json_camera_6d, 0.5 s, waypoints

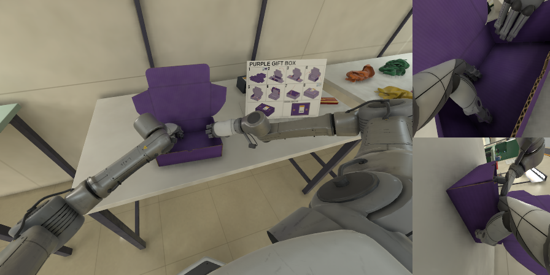R 43 -18 785, -22 5 97, -97 7 -23, 8, tips 17 41 132, 25 66 134, 7 66 135, -11 67 131. L -144 32 762, 0 68 73, -32 69 -65, 97, tips 9 7 134, 25 -106 136, 6 -106 134, -12 -108 132. Base. Head -27 46. Camera 1386, 0 -70 -72
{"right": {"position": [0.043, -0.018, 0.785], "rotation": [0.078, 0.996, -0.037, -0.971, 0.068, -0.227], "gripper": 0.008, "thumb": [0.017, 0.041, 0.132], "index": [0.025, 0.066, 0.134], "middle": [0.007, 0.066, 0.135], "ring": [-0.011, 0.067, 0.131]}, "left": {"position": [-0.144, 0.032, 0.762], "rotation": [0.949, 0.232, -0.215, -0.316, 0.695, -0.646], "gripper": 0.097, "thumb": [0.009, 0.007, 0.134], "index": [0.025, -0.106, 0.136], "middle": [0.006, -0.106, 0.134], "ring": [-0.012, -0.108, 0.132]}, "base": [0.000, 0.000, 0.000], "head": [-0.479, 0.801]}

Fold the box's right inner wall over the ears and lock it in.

{"right": {"position": [0.043, -0.010, 0.794], "rotation": [0.137, 0.990, 0.042, -0.980, 0.142, -0.137], "gripper": 0.001, "thumb": [0.018, 0.061, 0.125], "index": [0.023, 0.056, 0.131], "middle": [0.006, 0.056, 0.132], "ring": [-0.011, 0.064, 0.130]}, "left": {"position": [-0.145, 0.044, 0.772], "rotation": [0.950, 0.223, -0.219, -0.312, 0.698, -0.645], "gripper": 0.082, "thumb": [0.009, 0.002, 0.135], "index": [0.025, -0.105, 0.136], "middle": [0.006, -0.107, 0.135], "ring": [-0.012, -0.108, 0.132]}, "base": [0.000, 0.000, 0.001], "head": [-0.477, 0.800]}
